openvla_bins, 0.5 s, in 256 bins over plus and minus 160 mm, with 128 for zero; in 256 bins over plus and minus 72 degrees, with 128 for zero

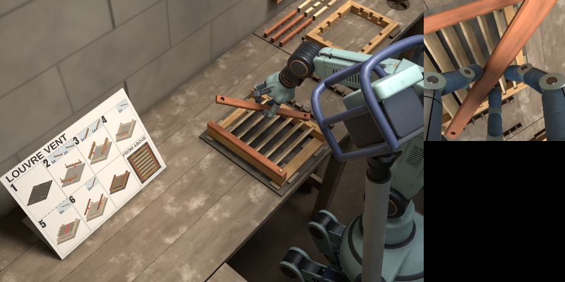R 163 -110 1456, -32 40 86, 3 -90 43, 30, tips 0 -25 146, 19 11 146, -18 12 146. Base. Camera 1260, 0 -62 -78

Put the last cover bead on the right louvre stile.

147 115 141 146 110 81 27 128 128 128 128 128 128 127 127 128 128 128 128
